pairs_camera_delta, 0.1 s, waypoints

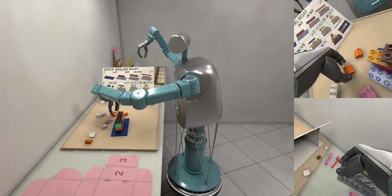R -34 -363 1585, 6 92 39, -97 -4 23, 16, tips 15 31 124, 21 63 125, 4 62 125. L -227 90 1265, 5 91 40, -45 38 -81, 44, tips 15 -17 125, 21 -76 126, 4 -77 126. Base. Camera 617, -5 -92 -40

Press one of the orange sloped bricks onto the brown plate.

R: position x=+0 y=+0 z=+0 grip=+1 thumb thumb_x=+0 thumb_y=+0 thumb_z=+0 index index_x=+0 index_y=+1 index_z=+0 middle middle_x=+0 middle_y=+1 middle_z=+0 | L: position x=+1 y=+15 z=+6 rotation rx=+0.0 ry=-0.3 rz=-0.1 grip=-7 thumb thumb_x=+0 thumb_y=-5 thumb_z=+0 index index_x=+0 index_y=+5 index_z=+0 middle middle_x=+0 middle_y=+5 middle_z=+0 | base forward=+0 left=+0 turn_left=+0.0
